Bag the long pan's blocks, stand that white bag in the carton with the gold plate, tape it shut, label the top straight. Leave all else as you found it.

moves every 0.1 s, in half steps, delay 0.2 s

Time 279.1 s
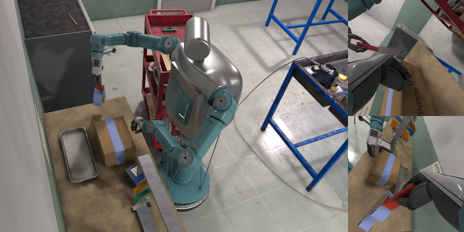C547 R427802581493599511497511401016t516529624i523560625m505561624e471776651 L485849535467594503553521418004t515463624i522444625m504444625e552799453

L538466408514484475500
L537476405513484477500
L535480411511484479500
L527486432508488483500
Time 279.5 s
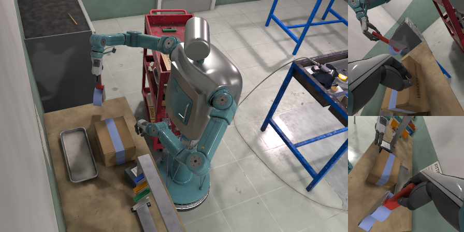C547 R427802581493599511497511401016t516529624i523560625m505561624e471776651 L493838519484598510567518428004t515463624i522444625m504444625e561786440

L517492455506494489500
L509496479
hold
hold
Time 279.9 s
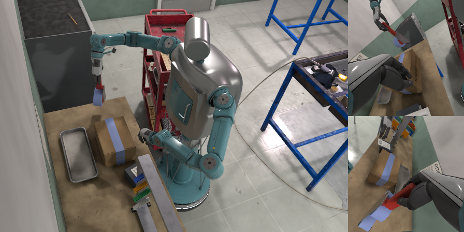C547 R427802581493599511497511401016t516529624i523560625m505561624e471776651 L500835504495599516574514435004t515463624i522444625m504444625e572777432

hold
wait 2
L498502499
hold
hold
